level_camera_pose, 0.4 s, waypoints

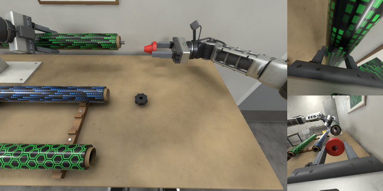R 43 261 441, -100 0 1, 1 0 100, 54. L -344 242 461, 45 61 66, 1 -74 67, 58. Base. Head 0 51. Camera 388, 0 78 63, 100 0 0
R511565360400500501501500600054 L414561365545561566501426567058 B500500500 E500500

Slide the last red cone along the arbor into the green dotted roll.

R504566362400500502502500600046 L410560365544562565501427568048
